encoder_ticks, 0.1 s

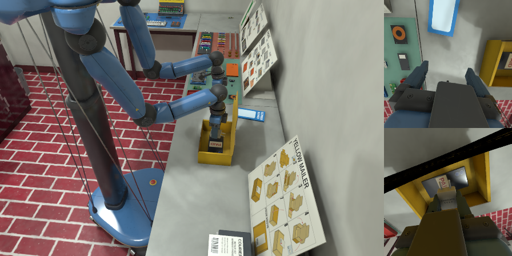R joints -28 16 85 0 -101 38, 479 -2 904, 0 0 -100, -17 -99 0, 39. L joints 8 5 102 3 -98 -17, 489 267 918, 14 -2 -99, -16 -99 0, 94. Torso joints 781. Base. Camera 478 -954 1773, -9 74 -66, 99 11 0
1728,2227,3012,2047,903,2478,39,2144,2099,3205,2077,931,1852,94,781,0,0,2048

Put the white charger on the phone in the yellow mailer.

1722,2233,3004,2051,908,2485,29,2143,2099,3206,2077,930,1853,94,781,0,0,2048
